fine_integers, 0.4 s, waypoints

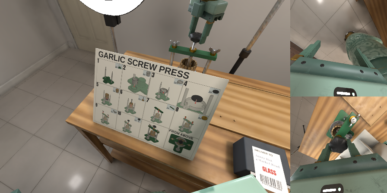R 593 -320 1065, 1 0 -100, -97 -24 -1, 51. L 193 363 656, 0 0 -100, 0 -100 0, 110. Base. Camera 167 -18 1303, 61 -14 -78, -23 -97 0
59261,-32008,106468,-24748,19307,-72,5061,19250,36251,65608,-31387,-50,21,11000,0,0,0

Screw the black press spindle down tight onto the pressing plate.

59315,-31993,106310,-23617,20682,-70,4076,19250,36257,65582,-31388,-49,19,11000,0,-6,-4
